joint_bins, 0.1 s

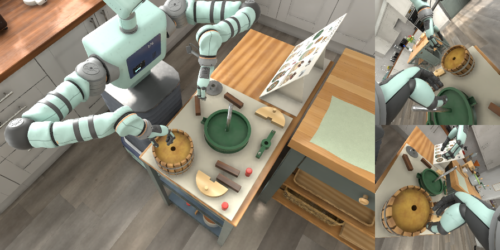R joints 88 98 -68 132 117 -60 9, 422 -226 204, 10 -13 -99, 49 87 -6, 27, tips 13 20 105, 20 59 106, 5 59 105. L joints 92 54 -53 126 107 -87 57, 412 21 236, 5 5 -100, -48 88 2, 22, tips 13 -23 103, 20 -57 105, 5 -58 105. Torso joints 198. Base. Camera 793 -448 1016, -37 35 -86, 75 65 -6

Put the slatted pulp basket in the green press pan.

120 130 127 127 131 134 101 89 128 128 128 128 128 128 128 128 128 123 114 126 119 123 131 111 88 128 128 128 128 128 128 128 128 128 128 128 128 128
